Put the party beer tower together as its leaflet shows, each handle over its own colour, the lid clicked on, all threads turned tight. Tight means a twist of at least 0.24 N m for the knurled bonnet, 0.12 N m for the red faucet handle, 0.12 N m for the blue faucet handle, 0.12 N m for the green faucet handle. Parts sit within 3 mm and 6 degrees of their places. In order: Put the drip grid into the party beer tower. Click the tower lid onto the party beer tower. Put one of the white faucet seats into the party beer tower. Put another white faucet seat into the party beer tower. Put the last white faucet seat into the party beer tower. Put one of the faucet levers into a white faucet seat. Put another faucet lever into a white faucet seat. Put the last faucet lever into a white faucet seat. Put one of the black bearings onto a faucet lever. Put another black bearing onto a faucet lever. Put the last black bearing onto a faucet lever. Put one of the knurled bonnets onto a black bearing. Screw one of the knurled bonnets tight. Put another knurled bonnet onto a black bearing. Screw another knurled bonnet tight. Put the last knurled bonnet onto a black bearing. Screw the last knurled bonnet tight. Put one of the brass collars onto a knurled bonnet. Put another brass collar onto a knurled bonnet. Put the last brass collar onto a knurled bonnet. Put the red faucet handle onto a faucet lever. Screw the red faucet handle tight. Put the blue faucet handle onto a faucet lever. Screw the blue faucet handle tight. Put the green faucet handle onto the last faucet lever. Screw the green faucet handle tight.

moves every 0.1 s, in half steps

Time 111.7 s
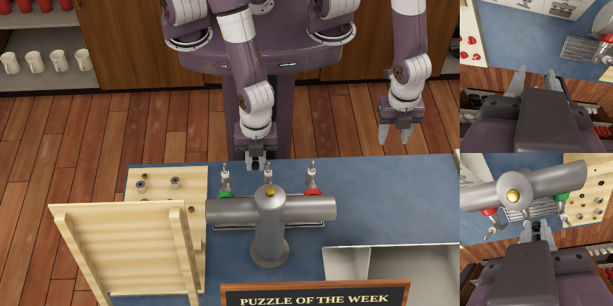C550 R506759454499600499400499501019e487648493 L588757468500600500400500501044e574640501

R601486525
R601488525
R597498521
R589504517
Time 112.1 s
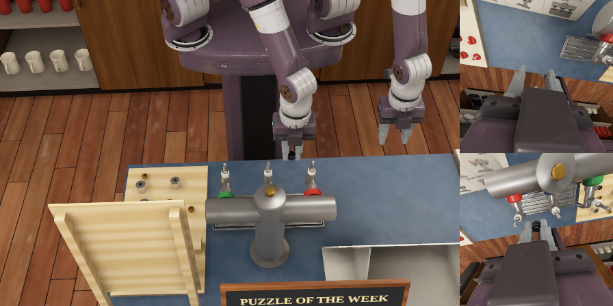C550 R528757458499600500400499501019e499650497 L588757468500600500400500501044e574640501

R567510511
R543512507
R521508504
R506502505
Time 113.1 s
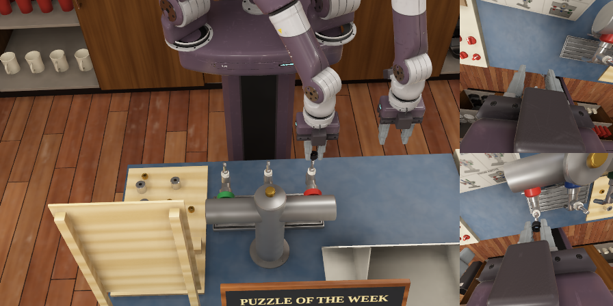C550 R539759460500600500400500501019e505655497 L588757468500600500400500501044e574640501

R497504502
R498508501
R498510501
R498510501
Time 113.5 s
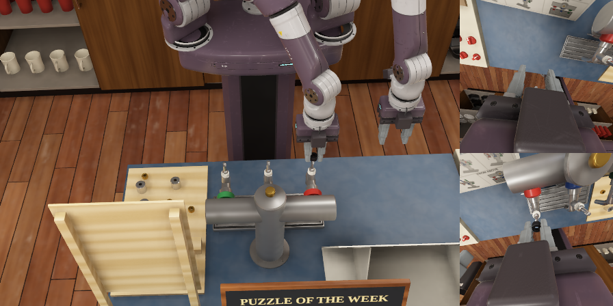C550 R539761460500600500400500501019e505656497 L588757468500600500400500501044e574640501

R497510502
R497508502
R500508503
R500508503
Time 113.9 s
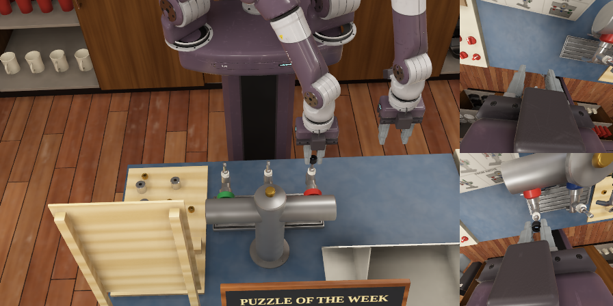C550 R539764460500600500400500501019e506657496 L588757468500600500400500501044e574640501

R497510502
R497510502
R498508501
R498508501
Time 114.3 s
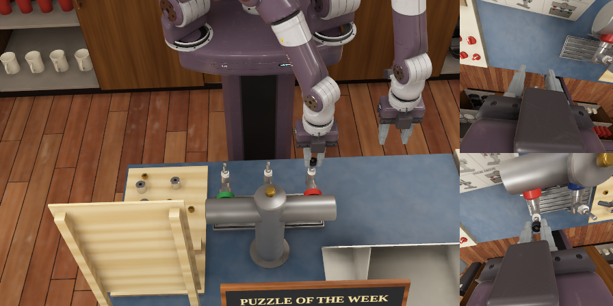C550 R539766460500600500400500501019e507659495 L588757468500600500400500501044e574640501

R497510502
R497510502
R498508501
R500508503
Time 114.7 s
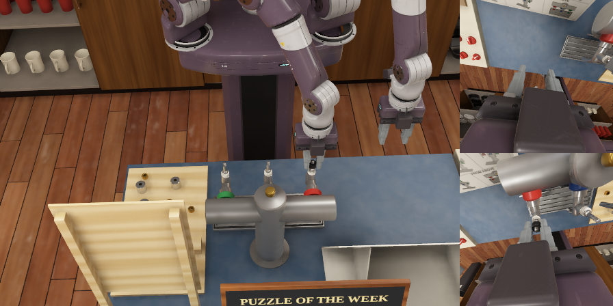C550 R539768460500600500400500501019e507660495 L588757468500600500400500501044e574640501

R498508504
R497510502
R498510501
R498508501
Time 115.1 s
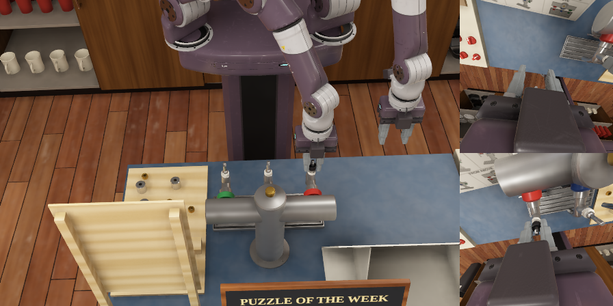C550 R539771460500600500400500501019e508662494 L588757468500600500400500501044e574640501

R498508501
R497508502
R497508502
R497506502
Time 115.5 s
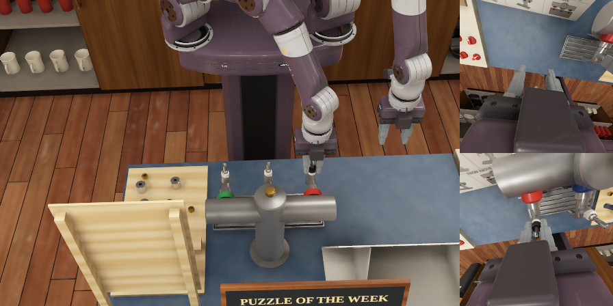C550 R539773460500600500400500501019e508663493 L588757468500600500400500501044e574640501

R498498501
hold
hold
hold
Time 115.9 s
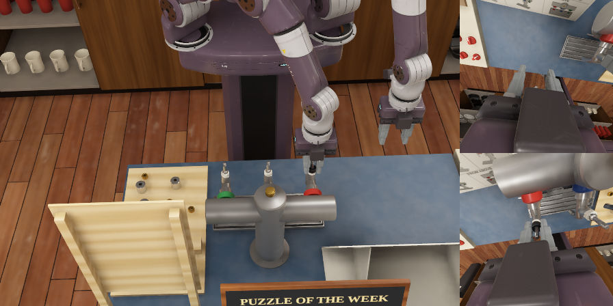C550 R539773460500600500400500501019e508663493 L588757468500600500400500501044e574640501

hold
hold
R497498502500500500514
hold
hold
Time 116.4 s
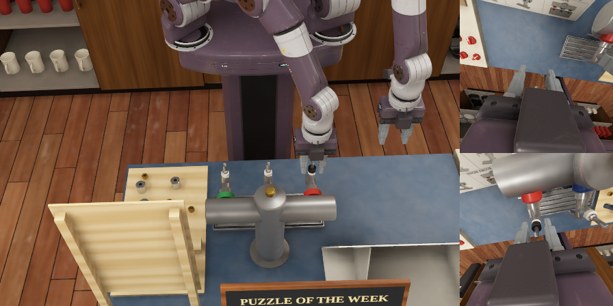C550 R539773460500600500400500501033e508663493 L588757468500600500400500501044e574640501

hold
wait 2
R500476503
R495450504
R475432504
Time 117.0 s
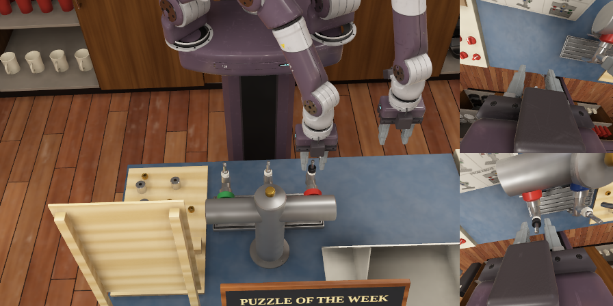C550 R539768460500600500400500501033e507659495 L588757468500600500400500501044e574640501

R448430505
R419452507
R398480509
R389496508
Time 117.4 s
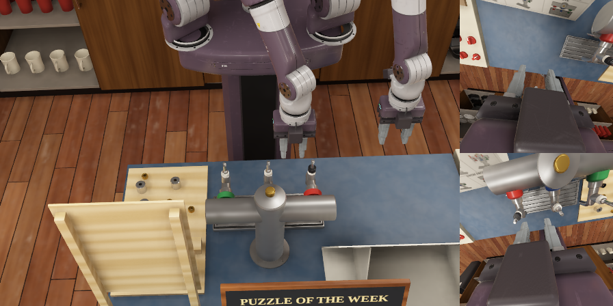C550 R524758461501600499400501501033e496648498 L588757468500600500400500501044e574640501

R388500509
R387500512
R387498512
R386498510
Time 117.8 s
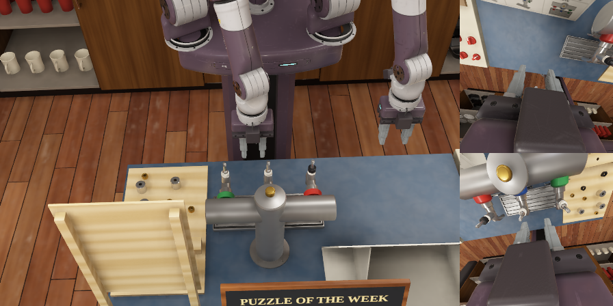C550 R500758462501600499400501501033e483643498 L588757468500600500400500501044e574640501

R385500511501500502500
R387504512
R389512510
R393528509
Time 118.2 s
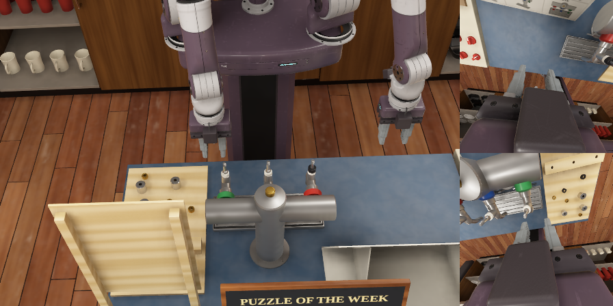C550 R475759464501600500400501501033e469641498 L588757468500600500400500501044e574640501

R401544509
R412562508
R424578506
R441592505
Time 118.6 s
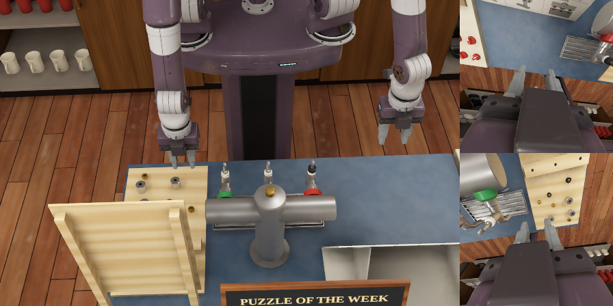C550 R456772465501600500400501501033e458650489 L588757468500600500400500501044e574640501

R455600507500498500500
R466604506
R471606505
R474606505
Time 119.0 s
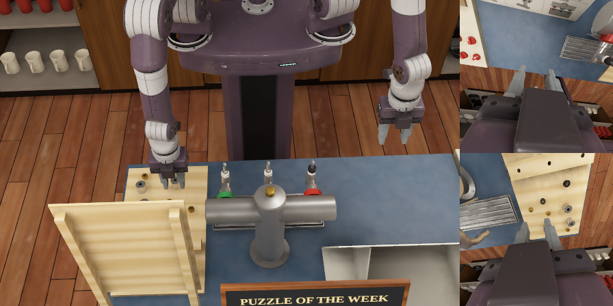C550 R448795465501600501400501500033e450669478 L588757468500600500400500501044e574640501

R474606505
R478604504e480604490 Le500500497
R484600505e486600501 Le502500496
R491578505
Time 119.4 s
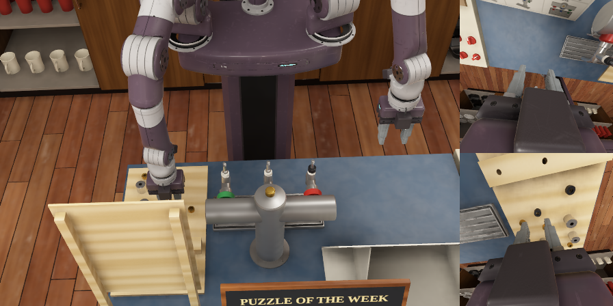C550 R443818465501600501400501500033e446692475 L588757468500600500400500501044e574640501

R495554504
R497526502
hold
R500500503
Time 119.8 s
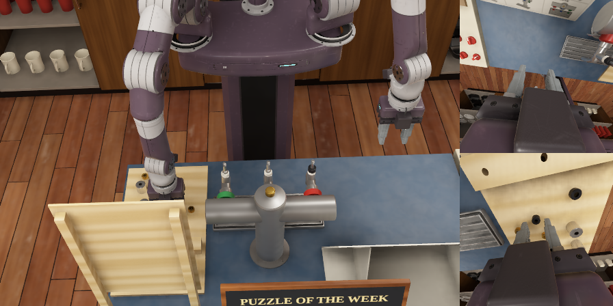C550 R442825466500600500400500500033e445699475 L588757468500600500400500501044e574640501

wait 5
R501498502
hold
hold
R500498500
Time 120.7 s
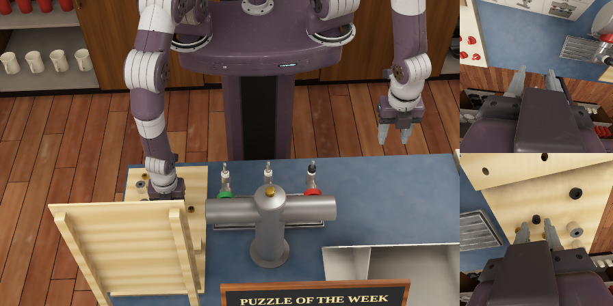C550 R442825466500600500400500500033e445699476 L588757468500600500400500501044e574640501

hold
R501502502
R501514502
R500528503
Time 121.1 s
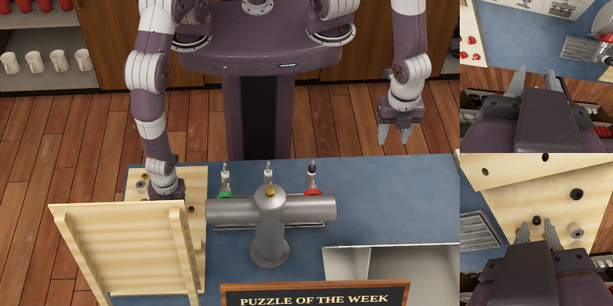C550 R443827466500600500400500500033e445700476 L588757468500600500400500501044e574640501

R498532501
R501526502
R501514502
hold
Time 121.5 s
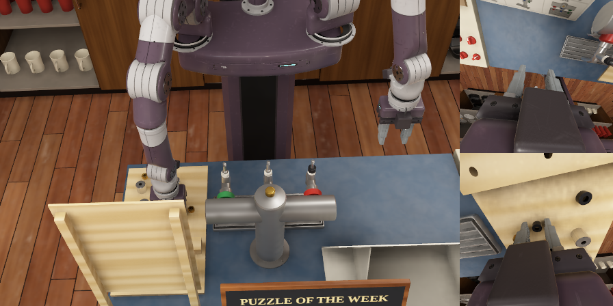C550 R443832465500600500400500500033e445706476 L588757468500600500400500501044e574640501

hold
hold
R498498501498500501467
hold
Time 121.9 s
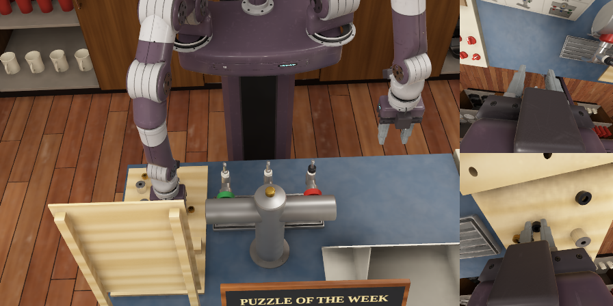C550 R442832466500600500400500500019e445706476 L588757468500600500400500501044e574640501

hold
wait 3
R501478502
R501454502
R502428503
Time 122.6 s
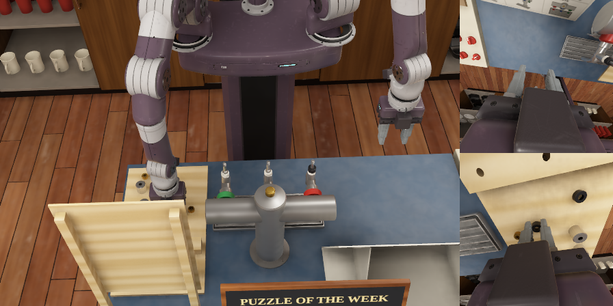C550 R443828465500600499400500500019e445701475 L588757468500600500400500501044e574640501

R504410502
R507400502
R511398501
R516396501
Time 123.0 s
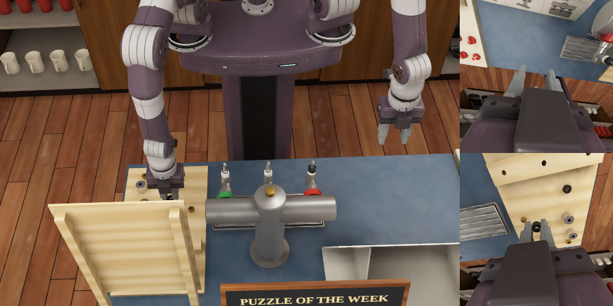C550 R444807465500600499400500500019e447681477 L588757468500600500400500501044e574640501

R521398501
R530400499
R537404499
R549410498
